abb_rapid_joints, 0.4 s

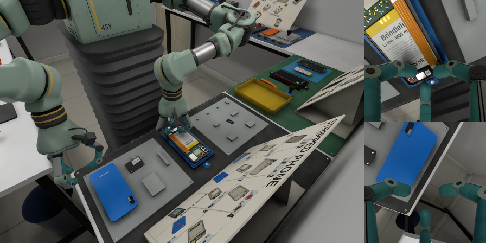R joints 72 65 -83 129 -152 101 -58, 442 -315 90, 32 -7 -94, 3 -100 9, 48, tips 0 -32 132, 27 16 132, -28 16 132. L joints 79 14 -100 106 -135 97 -26, 412 0 23, 1 0 -100, 0 -100 0, 28, tips 0 22 132, 19 -11 132, -19 -11 133. Torso joints 416. Base. Camera 793 -271 517, -56 45 -70, 62 78 1
T_ROB_R: MoveAbsJ [71.6,64.6,-82.6,129.4,-152.2,101.1,-57.9], vmax, fine, tool0;
T_ROB_R: g_MoveTo 47.8;
T_ROB_R: Set_thumb [0.0,-32.2,132.2];
T_ROB_R: Set_index [27.2,16.0,132.3];
T_ROB_R: Set_middle [-27.7,15.9,132.3];
T_ROB_L: MoveAbsJ [78.6,14.2,-99.5,106.0,-134.9,97.4,-25.5], vmax, fine, tool0;
T_ROB_L: g_MoveTo 27.6;
T_ROB_L: Set_thumb [0.0,21.7,132.1];
T_ROB_L: Set_index [19.4,-10.8,132.3];
T_ROB_L: Set_middle [-18.8,-10.6,133.0];
Set_torso [416.4];
Set_base [0.0,0.0,0.0];

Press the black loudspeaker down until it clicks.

T_ROB_R: MoveAbsJ [71.6,64.6,-82.6,129.3,-152.3,101.0,-57.9], vmax, fine, tool0;
T_ROB_R: g_MoveTo 47.9;
T_ROB_R: Set_thumb [0.0,-32.0,132.6];
T_ROB_R: Set_index [27.9,15.9,132.0];
T_ROB_R: Set_middle [-28.3,16.0,132.9];
T_ROB_L: MoveAbsJ [77.5,15.9,-99.0,108.8,-142.2,94.1,-21.7], vmax, fine, tool0;
T_ROB_L: g_MoveTo 28.2;
T_ROB_L: Set_thumb [0.0,21.8,132.1];
T_ROB_L: Set_index [19.5,-10.7,132.3];
T_ROB_L: Set_middle [-19.4,-10.2,133.0];
